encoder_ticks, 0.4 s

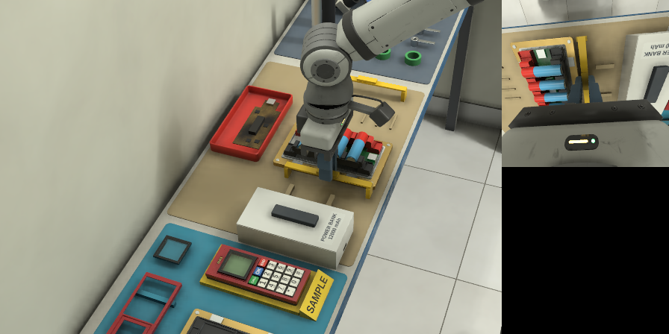R joints -11 30 95 0 55 16, 605 110 39, -1 0 -100, 8 100 0, 11. Torso joints 353. Camera 387 948 896, 28 -66 -70, -95 -32 -7
1919,2392,3134,2052,2670,2228,11,353

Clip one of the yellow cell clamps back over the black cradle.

1948,2369,3106,2052,2720,2199,0,353
